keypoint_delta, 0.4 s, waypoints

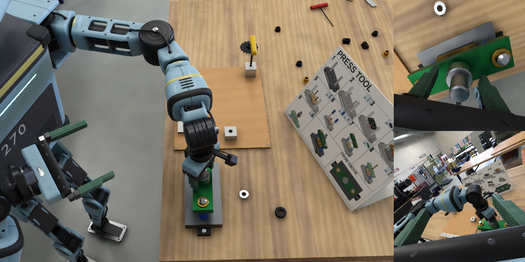R -222 648 410, 83 9 55, 50 33 -80, 110. L -10 972 529, 1 100 0, -57 1 -82, 70. Base. Camera 1102, -2 82 57, 100 3 0

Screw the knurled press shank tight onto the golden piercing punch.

L499486500497500497504500505 B500500500
